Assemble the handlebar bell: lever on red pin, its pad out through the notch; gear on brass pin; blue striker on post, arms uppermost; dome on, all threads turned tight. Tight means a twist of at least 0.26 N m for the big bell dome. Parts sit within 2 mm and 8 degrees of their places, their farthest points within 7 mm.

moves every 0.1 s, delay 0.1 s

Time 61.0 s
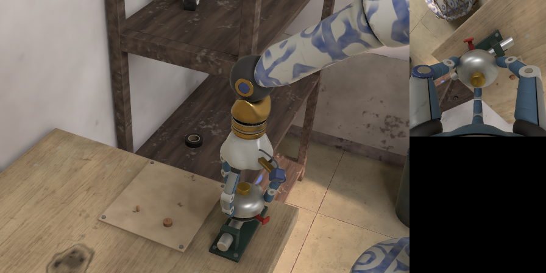C536 R524673438500600500402500522076t500454646i539524646m460523646e585566407

R501500500500553500500m507495499e495501492
R501501500500553500500i494494499
R500501499500553500500
R500501499500553500500
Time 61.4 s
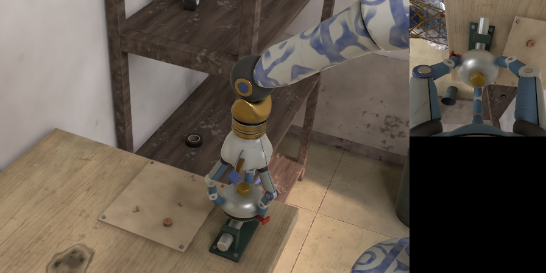C536 R524673439500600500449500586076t500454646i540523646m461523646e583566404

R500501499500553500500m506495499
R500500499501553500500i493495499
R500500499501554500500
R500501499500554500500
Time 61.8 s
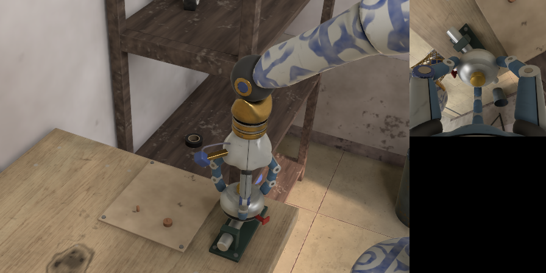C536 R524673439500600500528500596076t500454646i540523646m461523646e582566402

R500501499500553500500
R500500499500553500500
R500500499500553500500e492503488
R500501500500553500500
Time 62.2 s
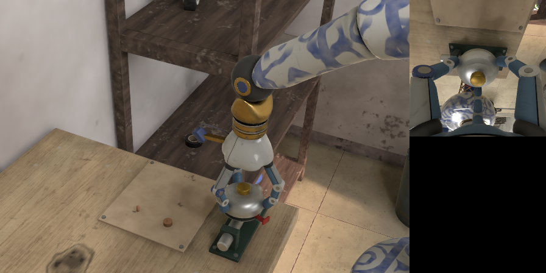C536 R524673438499600500589501546076t500454647i540522646m461523646e580567398

R500500499500553500500
R500500500500552499500
R500500500500545499500
R500500500501534500500t500506499i493497499m504496499
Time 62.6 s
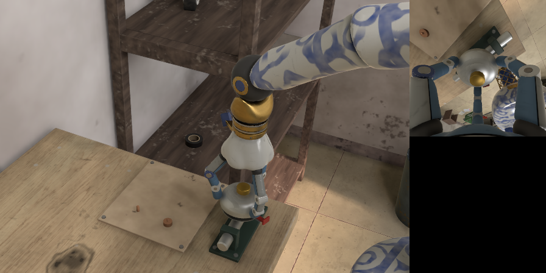C536 R524673438500600500596500472075t500453647i540522646m462522646e577569393

R500500500500519500500
hold
hold
hold
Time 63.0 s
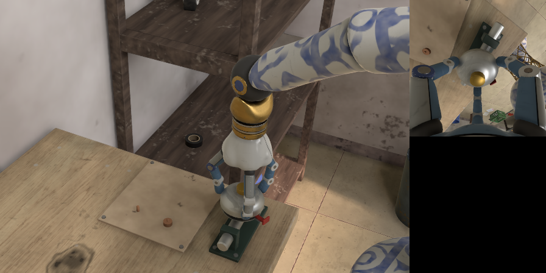C536 R524673438500600500590500456075t500454646i540523646m461522646e577569392

Rt500502500i497498500m503498500
Rt500501500i500499500m501500500
Rt500499500i501500500m499501500
Rt500498500i501501500m498501500
Rt500498500i502501500m498501500
Rt500497500i503502500m497501500
Rt500497500m497501500
Rt500498500m497502500
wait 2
R500500500500493500500
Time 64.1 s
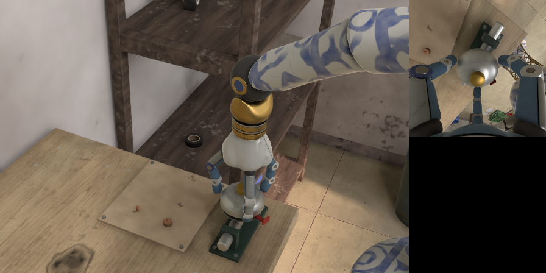C536 R524673438500600500590500456086t500449646i544525647m456525646e577569392

R500500500500480500500
R500500500500467500500
R500500500500456500500
R500500500500450500500
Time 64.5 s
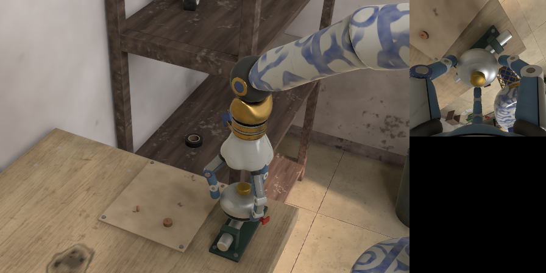C536 R524673438500600500600500502086t500449646i544525646m456525646e578568395

R501500501500448500500
R501499500500448500500
R500499500499448500500
R500500500499448500500
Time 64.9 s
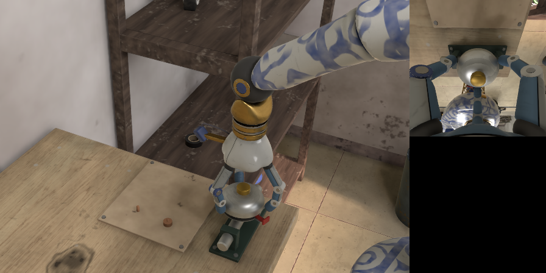C536 R524673438500600500569500573086t500449646i544525646m456525646e581567399

R500500500500448500500
R500500500500448500500
R500500500499448500500
R500500501499448500500
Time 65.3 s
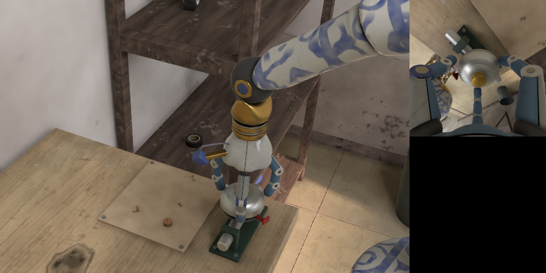C536 R524673438500600500496500600086t500449646i544525647m456525646e583566403

R500499501500448500500
R500499500500448500500
R500500500499448500500
R500500500499448499500
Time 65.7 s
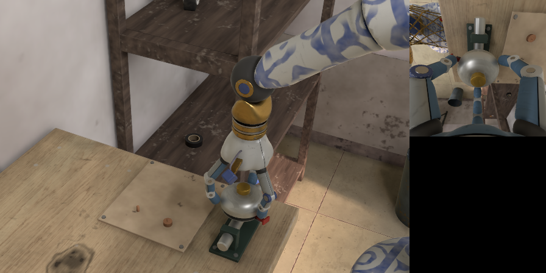C536 R524673438500600500426500567086t500449646i544525647m456525646e584566406

R500500500500448500500
R500500499500448500500e502500502
R501500500500448500500
R500500500500448500500
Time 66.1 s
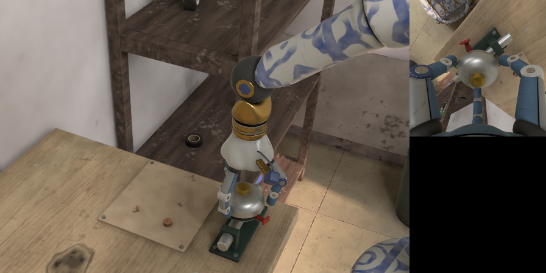C536 R524673438500600500400500493086t500449646i544525647m456525646e585566408

R500500500500448500500
R500499500500448499500
R500499500500448499500
R500500500499448500500
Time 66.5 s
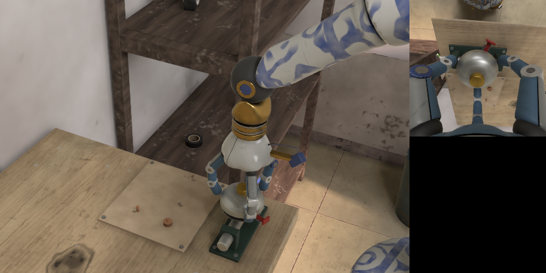C536 R524673438500600501435501424086t500449646i544525646m456525646e586565410

R500500500499448500500
R500500500500448500500
R500500500500448500500
R500500500500448500500
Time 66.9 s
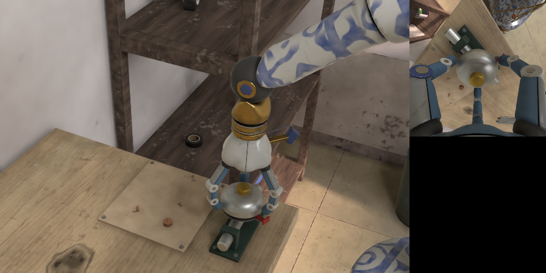C536 R524673438500600500509500400086t500449646i544525646m456525646e587566413

R500500501500448500500
R501500500500453500500
R501500500500461500500
R500499500500474500500e500500500
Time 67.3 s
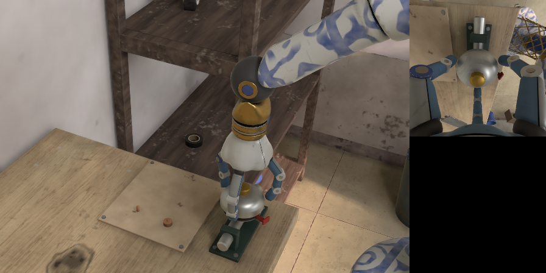C536 R525673438500600500572500430086t500449646i544525646m456525646e588566415

R500499500500489500500
R500500500
R500500500500500500500
hold
Rt500505500i496498500m505498500
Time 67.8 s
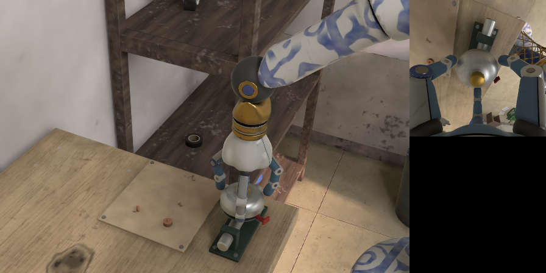C536 R524673438500600500578500438086t500449646i544525647m456525646e588566415

hold
Rt500505500i496498500
Rt500499500i496497500m504497500
Rt500503500
Rt500508499i491494499m509494499
Rt500513498i486492497m514492497
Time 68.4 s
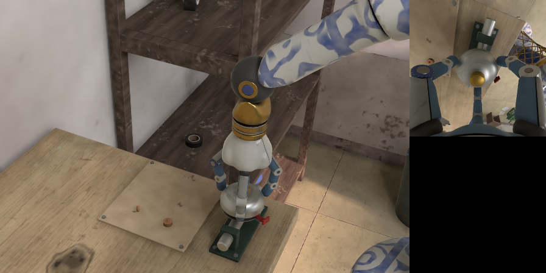C536 R524673438500600500578500438077t500452647i540523647m460523647e588566415

Rt500513498i485492497m515492497
R500500500500507500500m514492497
R500500500500520500500
R500500500500533500500
R501500500500544500500
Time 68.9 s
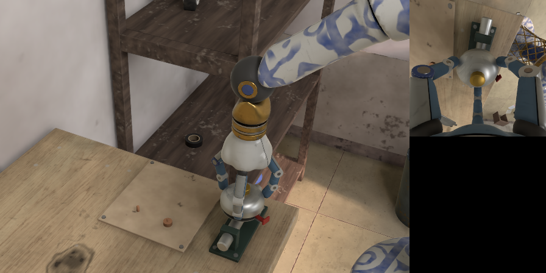C536 R524673438500600500564500423076t500453646i540523646m461523646e588566414

R501500500500550500500
R501500500500552500500
R501500500500552500500
R501500500500552500500
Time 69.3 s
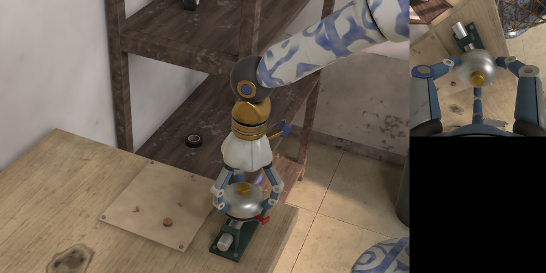C536 R524673438500600500493500400076t500453646i539523646m460522646e587565412

R501500500500553500500
R501500500500553500500i488491497
R501500500500552500500
R501500500500552500500
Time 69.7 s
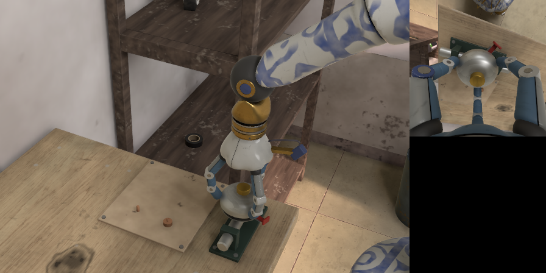C536 R524673438500600500423500436076t500453646i539523646m460523646e586566410

R501500499500552500500e496500492
R501500499500552500500
R501500499500552500500
R501500499500552500500
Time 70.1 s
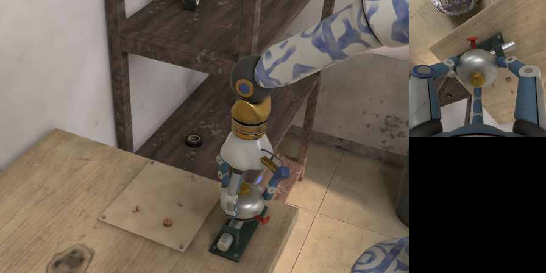C536 R524673439500600500400500510076t500454646i539523646m460523646e585566407

R501500499500552499500
R501500499500552499500
R501500499501552500500
R501500499501552500500
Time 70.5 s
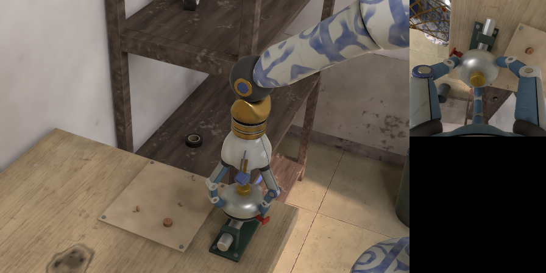C536 R524673439500600500437500578076t500454646i540523646m461524646e583566405

R500500499500552500500
R500500499500552500500
R500499499500552500500
R500499499501552500500e495502489
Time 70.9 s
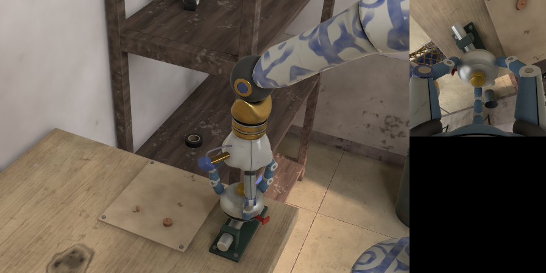C536 R524673438500600500512500599076t500454646i540523646m461524646e582566402

R500500499501552500500t500510499i485491498m513490497
R500500499500552500500
R500499500500552500500
R500499500501552500500
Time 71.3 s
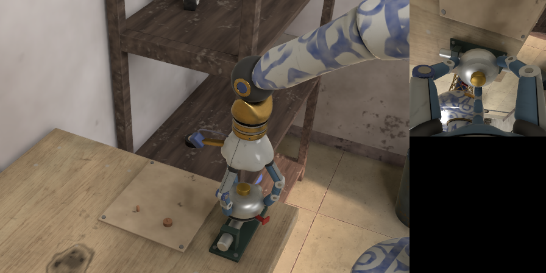C536 R524673438500600500579501561076t500454647i540523646m461523646e580567398

R500500499500552500500
R500500500500552500500
R500500500500548499500
R500500499500539499500
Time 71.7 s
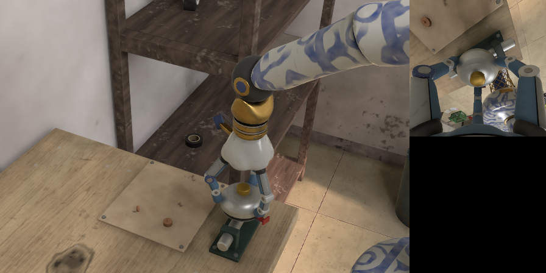C536 R524673438499600500599501487076t500453647i540522647m461523646e578568394

R500500500500526500500
R500499500500511500500
hold
R500500500500500500500
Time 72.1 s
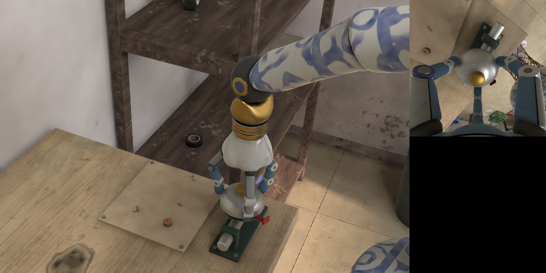C536 R524673438500600500590500456076t500453647i540522647m461522646e577569392

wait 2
Rt500506499i493496499m506495499
Rt500499500i500500501m501500500
Ri501500500m499501500
Rt500499500i501501500m499501500
Rt500498500i501501500m498501500
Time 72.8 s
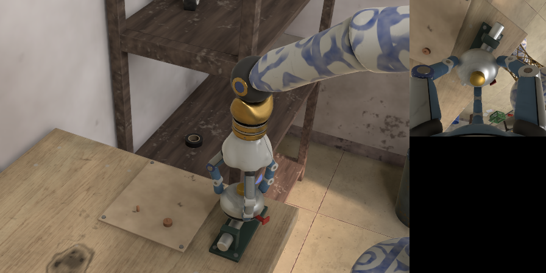C536 R524673438500600500590500456081t500450647i542524647m459524647e577569392

Rt500497500i502501500m498501500
Rt500497500i503502500m498501500
Rt500499500i502501500m498501500
R500500500500493500500m498501500
R500499500500480500500
R501499500500467500500
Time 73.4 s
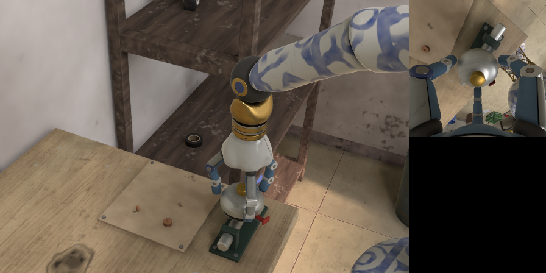C536 R524673438500600500595500469085t500449647i544525647m457525647e578569393

R500500500499456500500
R500500500499449500500
R500500500500448500500
R501500500500448500500i500501500
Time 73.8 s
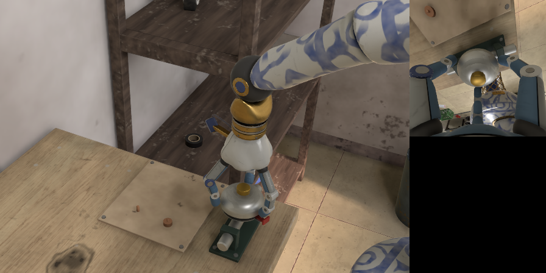C536 R524673438500600500591500541085t500449647i544525647m456525647e580567398

R500500500500448500500
R500499501500448500500
R500499500499448500500
R500500500499448500500
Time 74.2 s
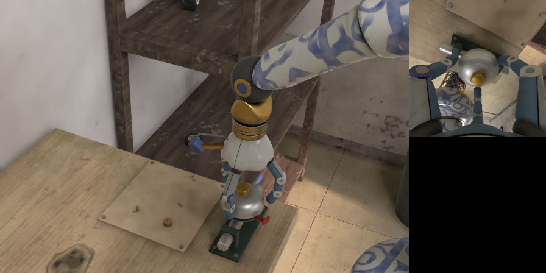C536 R524673438500600500535500594085t500449647i544526647m456525647e582566402

R500500500500448500500
R500500500500447500500
R500500500500447500500e501500503
R500500500499448500500
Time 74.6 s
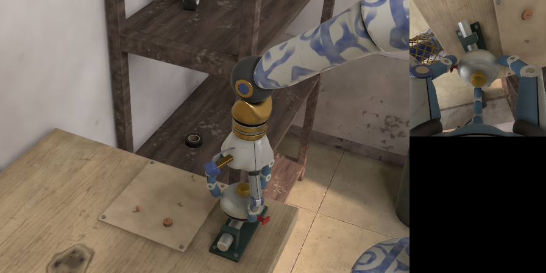C536 R524673438500600500456500590085t500449647i544526647m456525647e583566404

R500500500499448499500
R500500501500448500500
R500500500500448500500
R501499499500448500500
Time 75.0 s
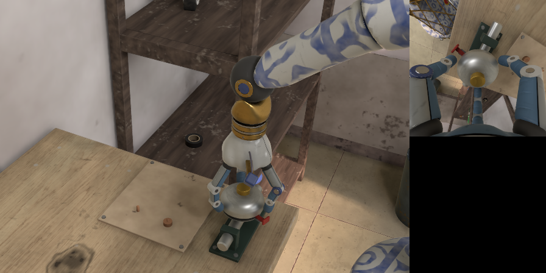C536 R524673438500600500405500532085t500449647i544526647m456525647e585566407

R500499500500448500500
R500500500500448500500
R500500500499448499500
R500500500500448499500
